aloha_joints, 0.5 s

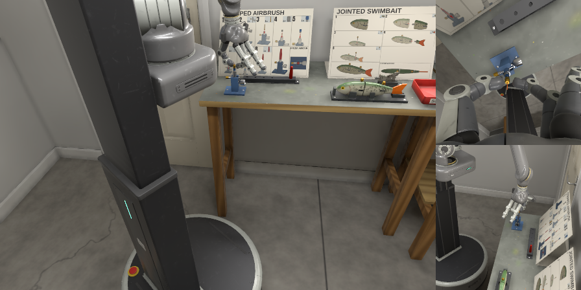R joints -58 51 -39 111 38 44 60, 511 209 938, -1 -4 -100, 11 -99 4, 15, tips 0 -20 158, 30 122 159, 0 18 161, -30 122 159. Torso joints 907. Base. Camera -343 -645 1471, 51 60 -62, 73 -68 -7
[-1.005, 0.895, -0.676, 1.932, 0.662, 0.761, 1.049, 0.10, 0.000, -0.020, 0.158, 0.030, 0.122, 0.159, 0.000, 0.018, 0.161, -0.030, 0.122, 0.159, 0.907, 0.000, 0.000, 0.000]

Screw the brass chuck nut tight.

[-0.783, 0.785, -0.394, 1.961, 0.408, 0.556, 0.266, 0.10, 0.000, -0.021, 0.158, 0.030, 0.125, 0.157, 0.000, 0.019, 0.160, -0.030, 0.126, 0.155, 0.908, 0.000, 0.000, 0.000]
